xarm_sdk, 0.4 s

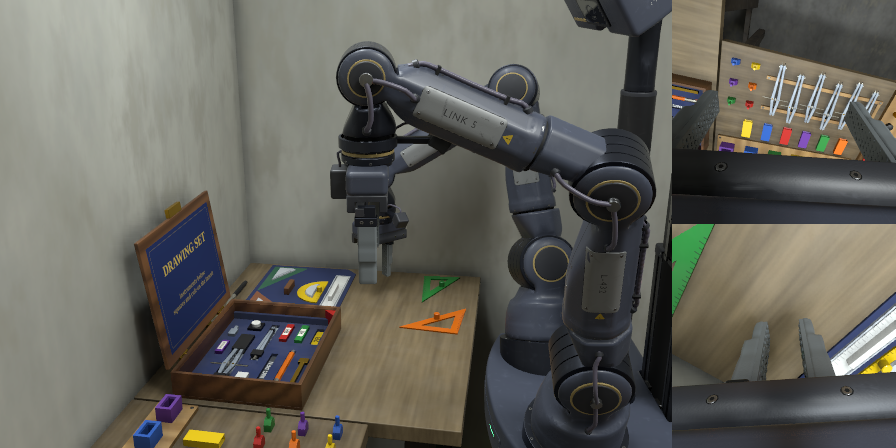R 379 -326 51, 0 0 -100, 80 59 0, 25. L 375 321 345, 0 0 -100, 0 100 0, 110. Base. Camera 341 1212 695, 8 -94 -33, -100 -8 -3
right.set_servo_cartesian([378.8, -325.7, 50.7, 179.9, 0.2, 126.4])
right.set_gripper_position(192)
left.set_servo_cartesian([375.0, 321.1, 344.7, -179.9, -0.2, 180.0])
left.set_gripper_position(850)
base.move(0.0, 0.0, 0.0)

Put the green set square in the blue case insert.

right.set_servo_cartesian([316.1, -341.6, 54.2, 180.1, 0.1, 161.1])
right.set_gripper_position(200)
left.set_servo_cartesian([375.0, 321.1, 344.7, -180.0, -0.1, 180.0])
base.move(-0.1, 0.1, 0.0)
